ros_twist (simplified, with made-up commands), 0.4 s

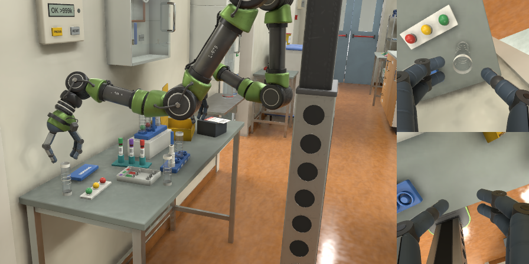R 387 -265 149, 4 -12 -99, -25 -96 11, 39, tips 0 -28 145, 12 27 146, -12 27 146. L 636 334 136, 0 0 -100, 47 88 0, 50, tips 0 35 146, 12 -33 146, -12 -33 146. Base. Camera -166 1354 593, 31 -91 -28, -94 -33 3

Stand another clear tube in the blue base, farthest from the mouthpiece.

right_twist: {linear: {x: 0.011, y: -0.051, z: -0.013}, angular: {x: 0.00, y: -0.01, z: -0.04}}
right_gripper: {position: 0.039}
right_thumb: {thumb_x: 0.000, thumb_y: 0.000, thumb_z: 0.000}
right_index: {index_x: 0.000, index_y: 0.000, index_z: 0.000}
right_middle: {middle_x: 0.000, middle_y: 0.000, middle_z: 0.000}
left_twist: {linear: {x: 0.001, y: -0.001, z: -0.001}, angular: {x: 0.00, y: 0.00, z: 0.00}}
left_gripper: {position: 0.050}
left_thumb: {thumb_x: 0.000, thumb_y: 0.000, thumb_z: 0.000}
left_index: {index_x: 0.000, index_y: 0.000, index_z: 0.000}
left_middle: {middle_x: 0.000, middle_y: 0.000, middle_z: 0.000}
cmd_vel: {linear: {x: 0.000, y: 0.000}, angular: {z: 0.000}}
